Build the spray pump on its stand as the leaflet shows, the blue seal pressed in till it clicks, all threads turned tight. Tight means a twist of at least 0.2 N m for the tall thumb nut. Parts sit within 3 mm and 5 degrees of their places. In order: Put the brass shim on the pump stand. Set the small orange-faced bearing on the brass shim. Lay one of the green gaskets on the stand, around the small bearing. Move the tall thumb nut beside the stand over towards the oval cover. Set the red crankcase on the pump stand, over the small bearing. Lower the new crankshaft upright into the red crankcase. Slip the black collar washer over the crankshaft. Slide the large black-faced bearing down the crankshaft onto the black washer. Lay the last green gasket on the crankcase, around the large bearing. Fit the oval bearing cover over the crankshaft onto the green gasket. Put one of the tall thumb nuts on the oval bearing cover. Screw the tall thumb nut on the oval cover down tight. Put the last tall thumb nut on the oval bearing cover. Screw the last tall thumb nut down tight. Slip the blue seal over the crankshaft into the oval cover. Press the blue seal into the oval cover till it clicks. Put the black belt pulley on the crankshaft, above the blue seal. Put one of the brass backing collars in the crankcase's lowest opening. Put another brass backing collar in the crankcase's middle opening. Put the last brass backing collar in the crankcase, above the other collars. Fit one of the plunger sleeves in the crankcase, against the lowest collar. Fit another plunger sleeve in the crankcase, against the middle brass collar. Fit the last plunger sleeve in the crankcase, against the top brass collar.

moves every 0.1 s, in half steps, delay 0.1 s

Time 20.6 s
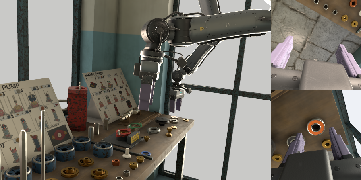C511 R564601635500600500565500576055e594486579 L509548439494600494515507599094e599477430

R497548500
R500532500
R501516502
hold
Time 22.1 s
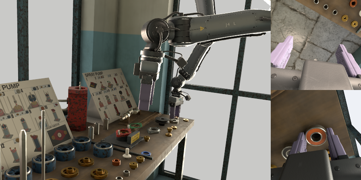C511 R564611635500600500565500576046e587487584 L509548439494600494515507599094e599477430

R472448456499486498500
R452450431497478500500
R439454411497474500500
R433460405498476501500
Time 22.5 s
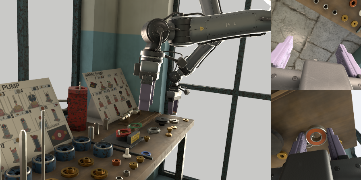C511 R556599623501600499555500584046e597485571 L509548439494600494515507599094e599477430

R432466404498476501500
R431470402497474500500
R428474401497474500500
R429478403498476501500
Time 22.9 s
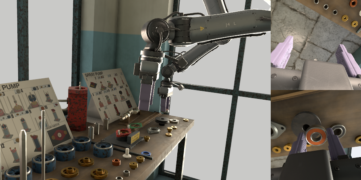C511 R543593604501600498540501592046e600484564 L509548439494600494515507599094e598477430

R429480403498476501500
R428482401500474500500
R427486400500472500500
R427490400498472501500
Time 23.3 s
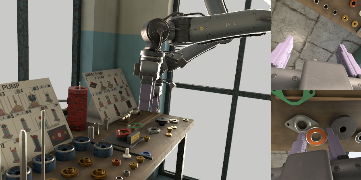C511 R527588583501600498522502598046e599484565 L509548439494600494515507599094e599477430

R428494401500472503500
R428496401500470503500
R428500401501468502500
R427508400500468500500
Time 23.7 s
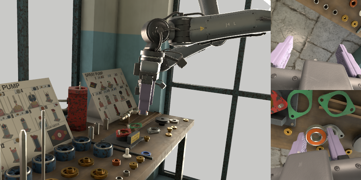C511 R511587561500600498499502600046e590488570 L509548439494600494515507599094e599477430

R429516406501466502500
R433524412500466503500
R452532439501474502500
R470534460500484500500
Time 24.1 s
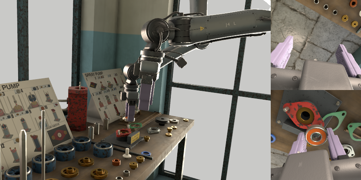C511 R495590540500600499474500597046e570493570 L509548439494600494515507599094e599477430

R487526482500492500500
R497516495
hold
hold
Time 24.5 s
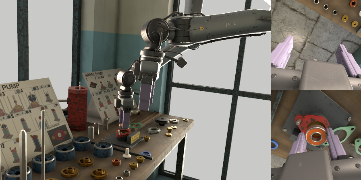C511 R491596535500600500466500594046e561494567 L509548439494600494515507599094e599477430

hold
R502500499
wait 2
R500512500
R500524500
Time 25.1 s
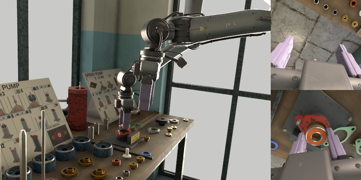C511 R491597535500600500467500594046e561494567 L509548439494600494515507599094e599477430

R500524500
R498516501
R498506501
hold
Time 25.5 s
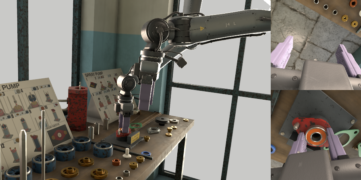C511 R491601535500600500467500594046e558494566 L509548439494600494515507599094e599477430

hold
R500500500
hold
R500504500
R500506500500500500510
R500504500500500500509
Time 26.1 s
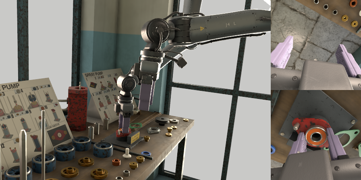C511 R491602535500600500467500594046e558494566 L509548439494600494515507599094e599477430

hold
hold
hold
hold
